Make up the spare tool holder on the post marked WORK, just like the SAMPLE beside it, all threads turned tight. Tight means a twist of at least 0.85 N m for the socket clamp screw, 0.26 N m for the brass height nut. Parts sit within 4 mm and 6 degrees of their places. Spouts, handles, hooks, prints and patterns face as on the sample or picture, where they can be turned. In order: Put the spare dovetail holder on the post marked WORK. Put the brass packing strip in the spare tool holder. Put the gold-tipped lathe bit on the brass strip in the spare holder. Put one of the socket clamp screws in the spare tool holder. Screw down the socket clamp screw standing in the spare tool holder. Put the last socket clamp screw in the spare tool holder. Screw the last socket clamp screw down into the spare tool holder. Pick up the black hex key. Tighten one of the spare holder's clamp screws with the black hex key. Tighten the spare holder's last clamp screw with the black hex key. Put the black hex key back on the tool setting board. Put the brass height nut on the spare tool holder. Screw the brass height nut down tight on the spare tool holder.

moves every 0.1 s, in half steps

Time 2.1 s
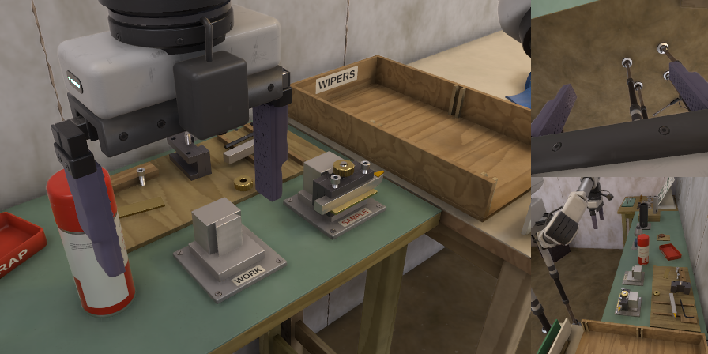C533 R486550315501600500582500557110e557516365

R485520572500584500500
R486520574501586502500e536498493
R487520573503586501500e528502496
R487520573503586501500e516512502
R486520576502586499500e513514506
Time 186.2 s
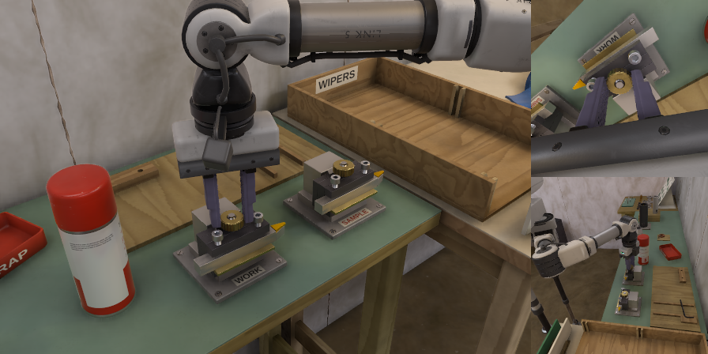C533 R486594370501600500402501481029e576538368

R500502504501542502500
R500502504501534502500
R500502504501530502500
R500502504501530502500
R500502504501532502500
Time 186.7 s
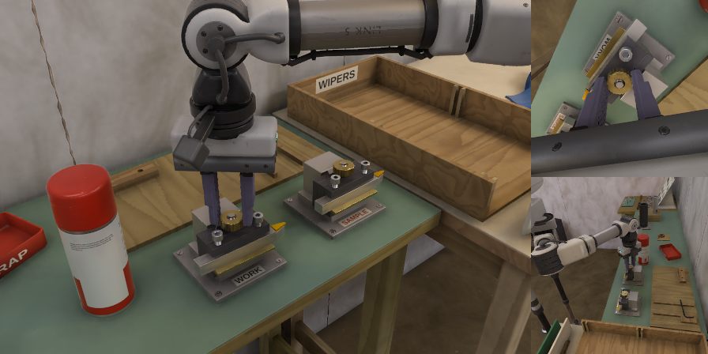C533 R486594370501600500400501510029e576536368

R500502504501536502500
R500502504501538502500
R500502504501540502500
R500502504501542502500e502498499
R500502504501542502500
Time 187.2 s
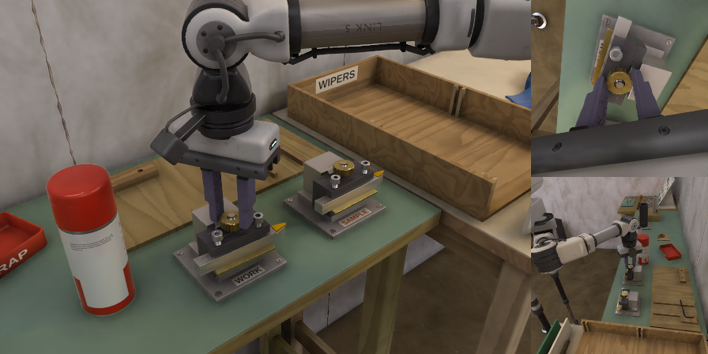C533 R486594370501600499409501541029e576534367

R500502504501540502500
R500502504503538501500
R500502504503526501500
hold
R499502503500504500500
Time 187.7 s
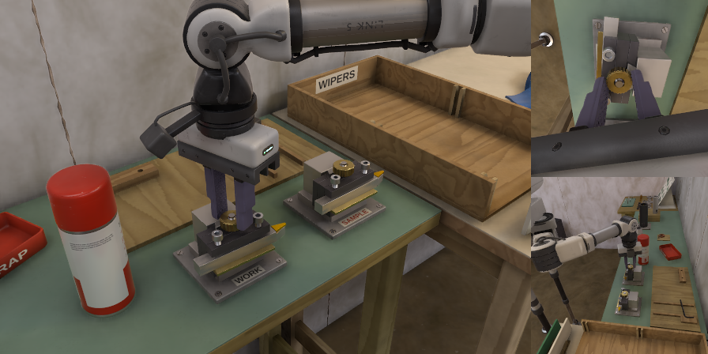C533 R486594370500600500419501558029e576533367

hold
hold
R499502503500496500500
R499502503500492500510
R499502503500492500507
hold
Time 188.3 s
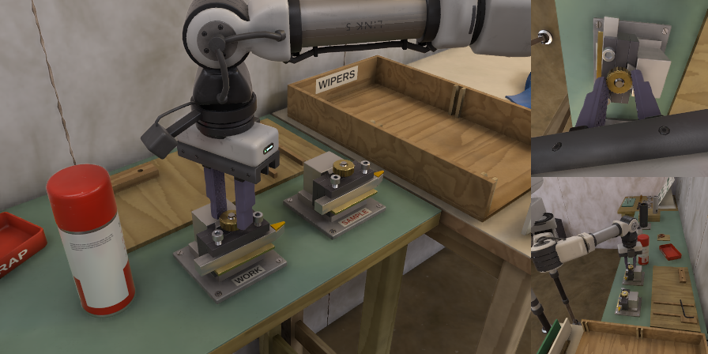C533 R486594371500600500417501555029e576533367

hold
hold
hold
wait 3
R500498500
hold
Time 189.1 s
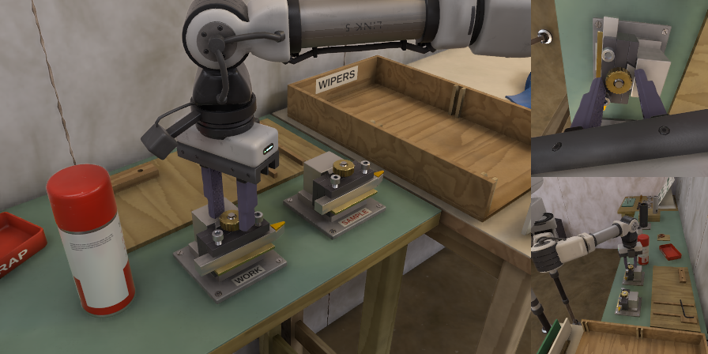C533 R485594371500600500416501555036e576533367

hold
hold
R500488500
R500472500500498500540
R500450500500500500540
R500438500500500500540
